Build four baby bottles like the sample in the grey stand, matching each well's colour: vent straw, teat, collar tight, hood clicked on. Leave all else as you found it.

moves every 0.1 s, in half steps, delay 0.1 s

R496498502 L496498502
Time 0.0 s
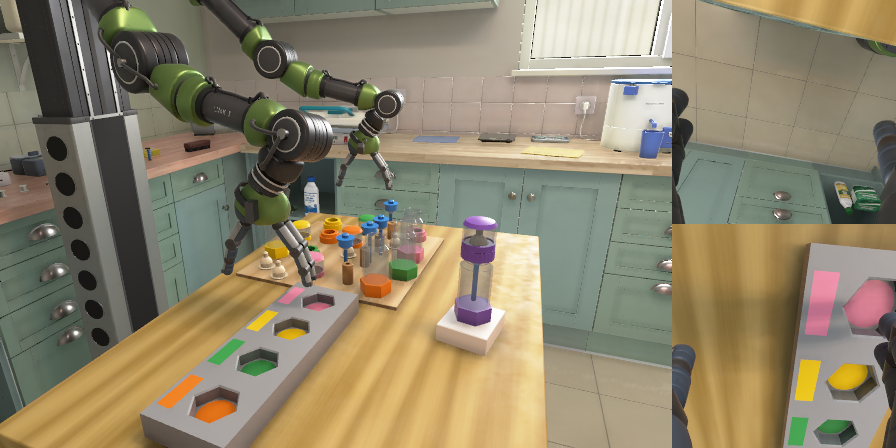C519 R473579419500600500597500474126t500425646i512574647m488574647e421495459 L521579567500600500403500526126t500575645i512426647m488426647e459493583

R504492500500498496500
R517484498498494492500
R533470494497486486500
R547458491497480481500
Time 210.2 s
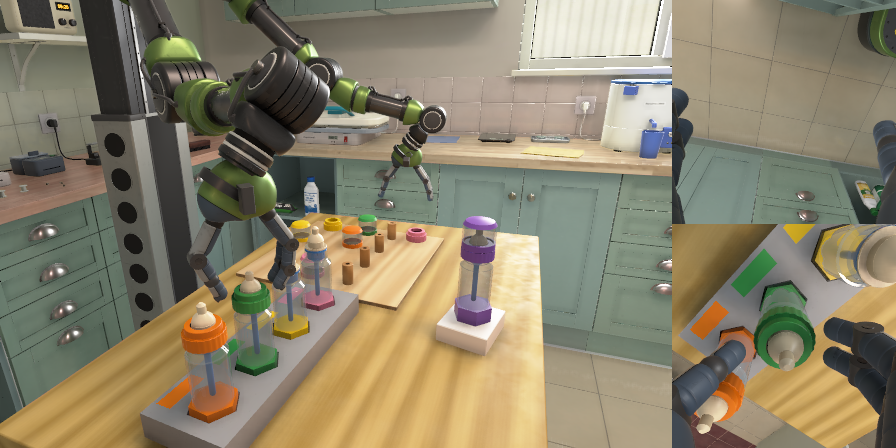C519 R475559376502600501588498547055t500463645i512536646m488536646e437509454 L553591576500600500403500526126t500575645i512426647m488426647e492505593

R507436566500478500500
R510452585500474500500
R514474605501468502500
R519492619501464502500
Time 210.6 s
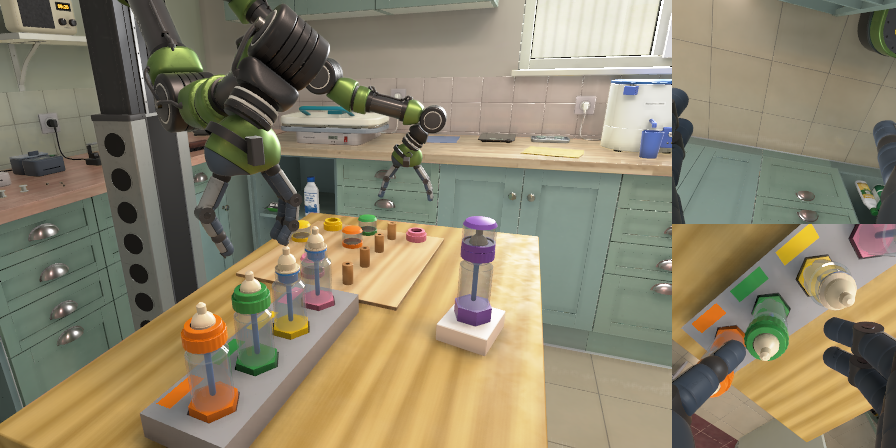C519 R477549385502600501583498556055t500463645i512536646m488536646e436513460 L553591576500600500403500526126t500575645i512426647m488426647e492505593

R520508629501460502500
R519520632500458500500
R519528632500456500500
R519534632500454500500
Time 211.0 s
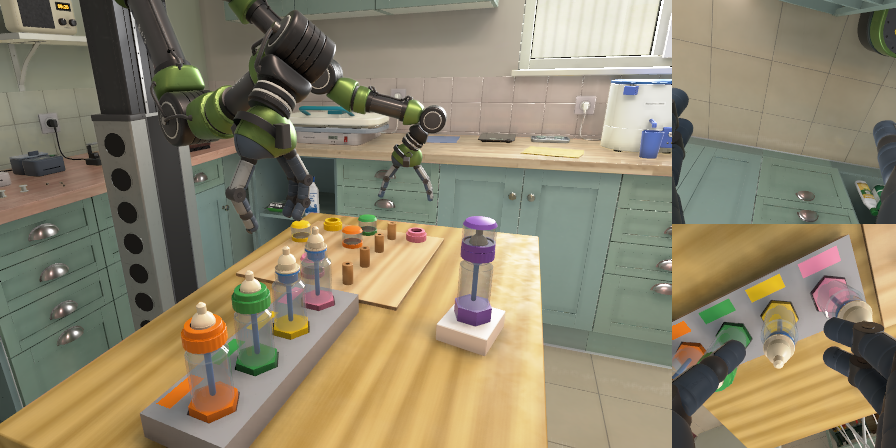C519 R481551409501600501565499576055t500463645i512536646m488536646e429524478 L553591576500600500403500526126t500575645i512426647m488426647e492505593

R518534630500454500500
R518534626500454500500
R518534621500454500500
R517534620502454499500
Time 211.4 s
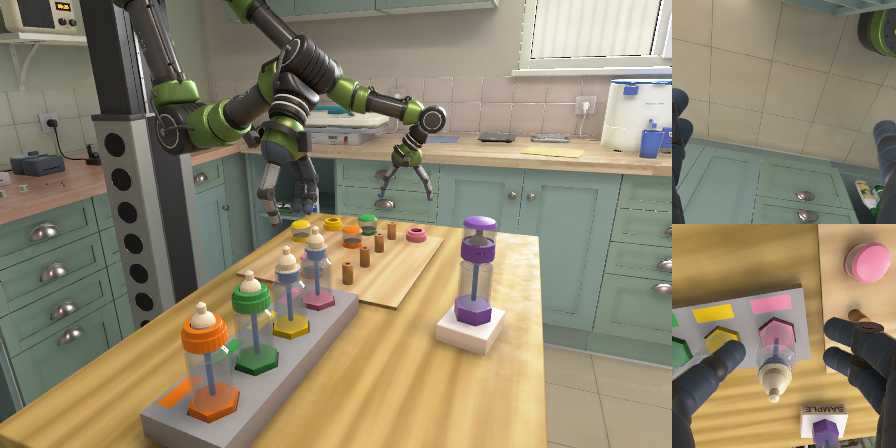C519 R484556431500600500543500590055t500463645i512536646m488536646e420529491 L553591576500600500403500526126t500575645i512426647m488426647e492505593

R517532615502454499500
R516532613502454499500
R516530609500452500500
R516530609500454500500
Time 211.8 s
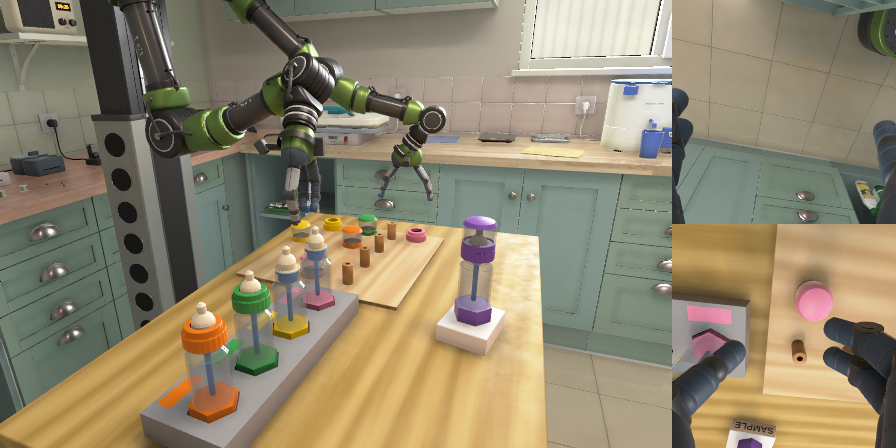C519 R487562448500600501520499598055t500463645i512536646m488536646e414531497 L553591576500600500403500526126t500575645i512426647m488426647e492505593

R515530607500454500500
R514530605502454499500
R515528603502454499500
R514528601502454499500t500498500i500501500m500501500
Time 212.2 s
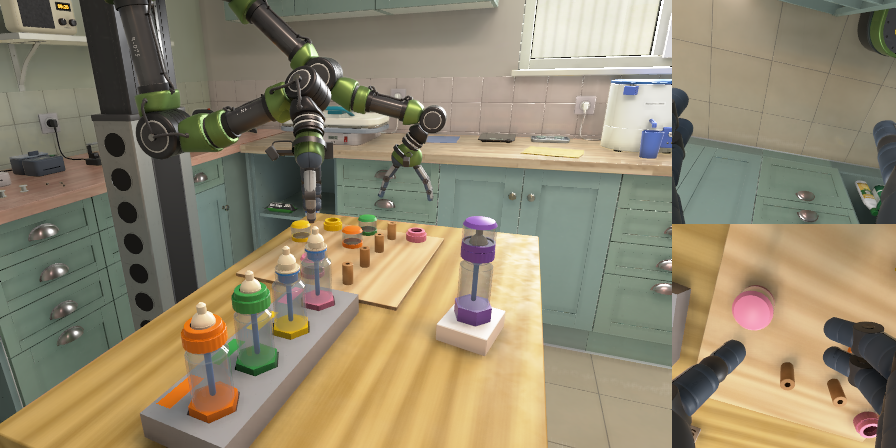C519 R490568468500600500489500599055t500463645i512536646m488536646e405532502 L553591577500600500403500526126t500575645i512426647m488426647e492505593

R514528601502454499500
R513528599502452499500t500499500
R513528599500452500500
R513528599500454500500
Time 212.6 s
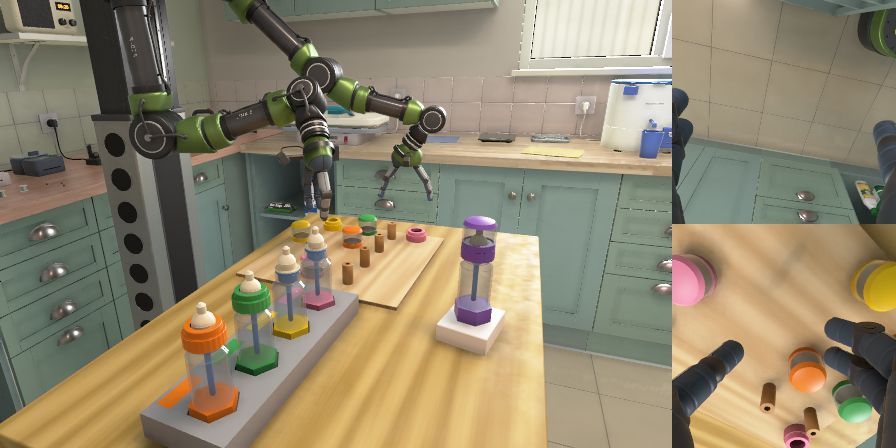C519 R493572483499600500466500594057t500462645i512537646m488536646e402533503 L553591577500600500403500526126t500575645i512426647m488426647e492505593

R514528601501454497500
R514530601502454499500
R514530601502454499500
R513530599502454499500
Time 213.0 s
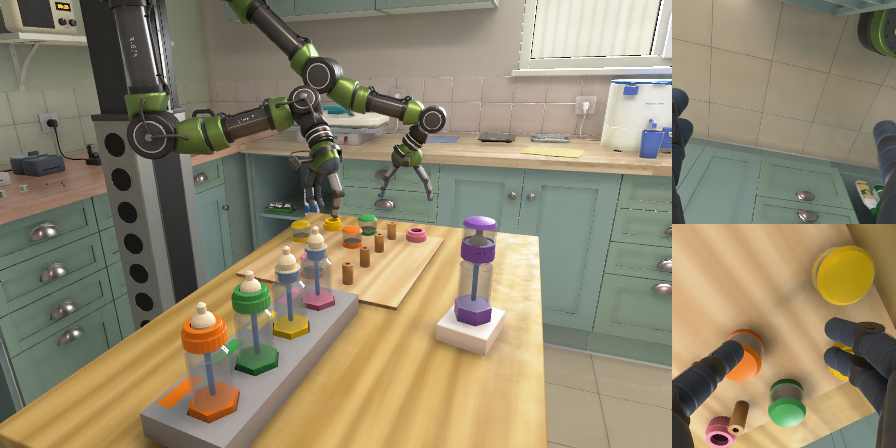C519 R495577500500600500441500581057t500462645i512537646m488536646e400533504 L553591577500600500403500526126t500575645i512426647m488426647e492505593

R514530592502458499500
R511528582502464499500
R509524565502472499500
R506522546502478499500
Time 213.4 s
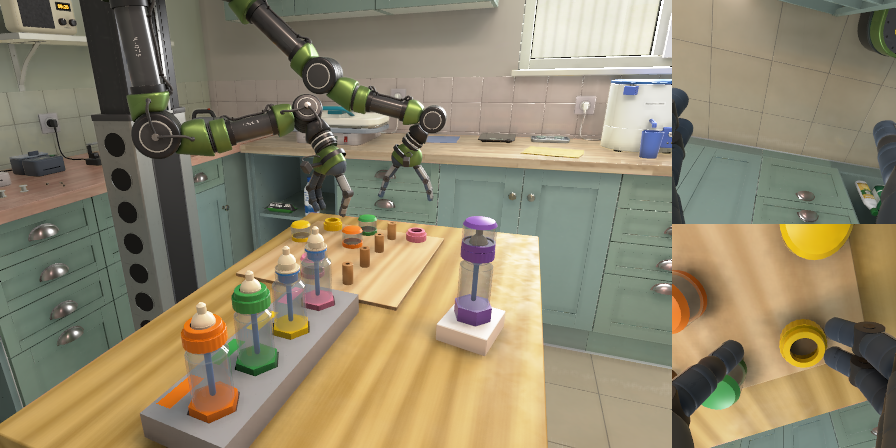C519 R498582516500600500423500564057t500462645i512537646m488536646e401533504 L553591577500600500403500526126t500575645i512426647m488426647e492505593

R503514528
R499506512
hold
hold
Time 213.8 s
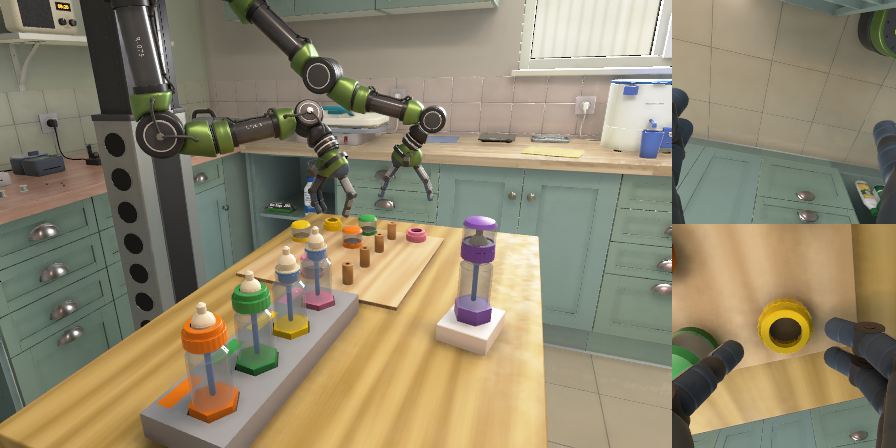C519 R499585523500600500417500556057t500462645i512537646m488536646e402532505 L553591577500600500403500526126t500575645i512426647m488426647e492505593

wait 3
R497500499
R498500496
hold
hold
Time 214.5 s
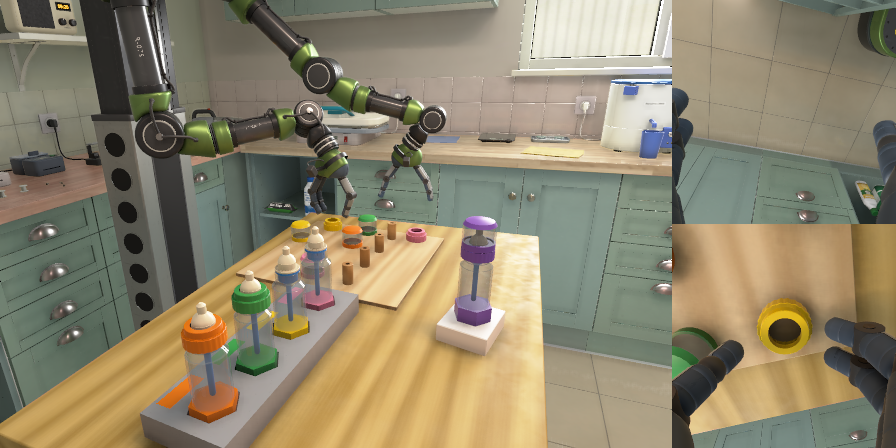C519 R499585522500600500417500556057t500462645i512537646m488536646e402532504 L553591577500600500403500526126t500575645i512426647m488426647e492505593

hold
R497510499
R497522499
R497534499
R497536499
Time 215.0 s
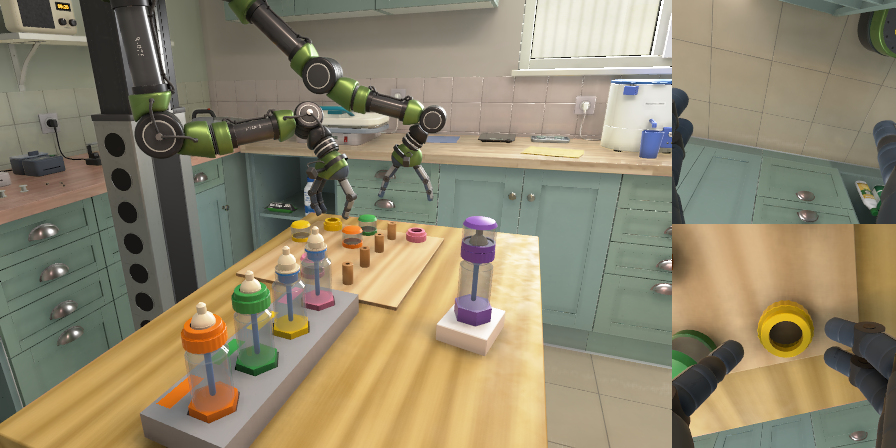C519 R499587522500600500417500556057t500462645i512537646m488536646e402532504 L553591577500600500403500526126t500575645i512426647m488426647e492505593

R498532501
R498526501t500504500i500496500m500496500
R498518501t500505500i500495500m500495500
R498510501t500505500
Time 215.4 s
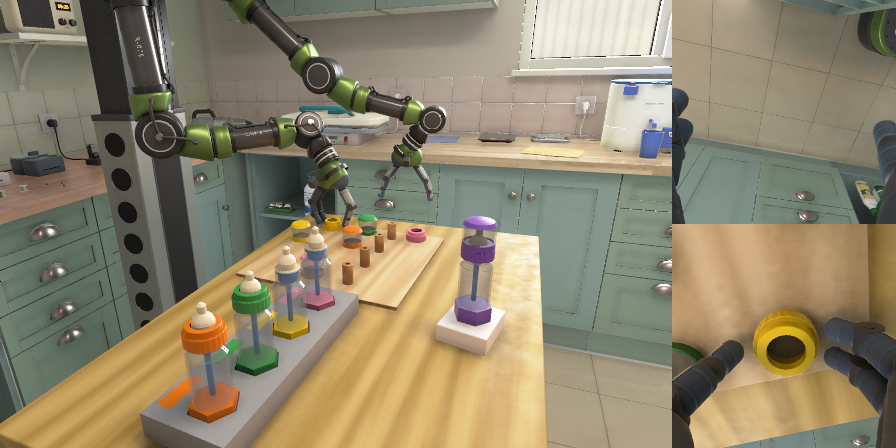C519 R499593522500600500417500556056t500463645i512536646m488536646e402532504 L553591577500600500403500526126t500575645i512426647m488426647e492505593

R497504499t500505500i500495500m500495500
Rt500505500i500496500m500495500
R497500499t500505500i500496500
Rt500505500i500496500m500495500
